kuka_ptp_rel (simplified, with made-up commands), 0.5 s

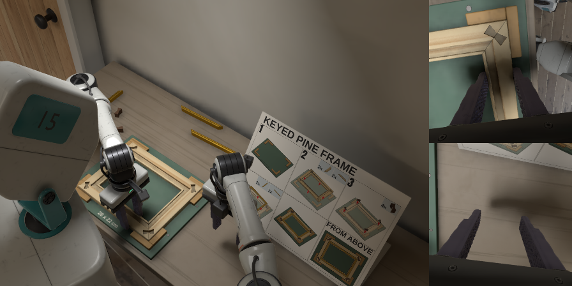R joints 101 25 -92 96 -80 91 -128, 450 -79 939, 0 0 -100, 32 -95 0, 64. L joints 82 39 -82 139 -91 97 28, 272 130 879, 0 2 -100, -95 -32 0, 42. Torso joints 310. Base. Camera 56 -652 2071, 35 56 -75, 84 -54 -1

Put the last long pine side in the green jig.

L: PTP_REL {A1 -0.73, A2 1.85, A3 0.16, A4 1.39, A5 -1.37, A6 -1.22, A7 -0.58}
L: GRIP(1.3)
